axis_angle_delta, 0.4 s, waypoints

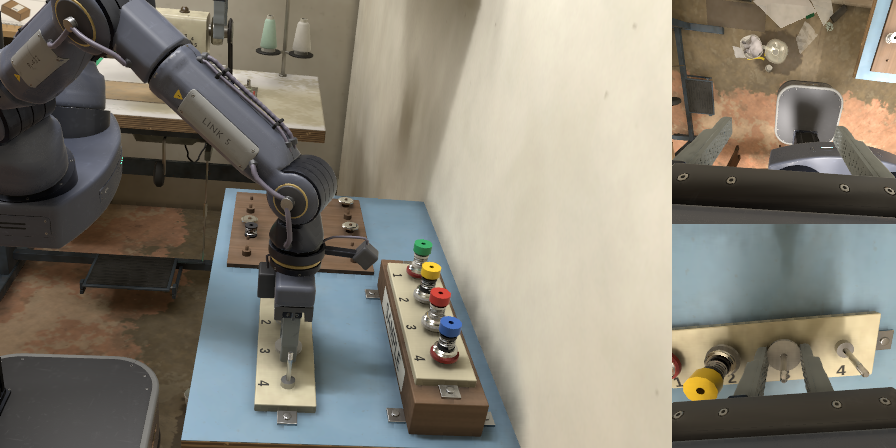R 493 -513 878, 0 0 -100, -2 -100 0, 34. L 356 206 1124, 0 0 -100, 0 -100 0, 110. Base. Camera 430 -1270 1451, 13 88 -46, 99 -9 11

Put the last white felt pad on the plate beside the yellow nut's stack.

right position: 0.0 0.0 0.0; gripper: 4.9
left position: 0.0 0.0 0.0
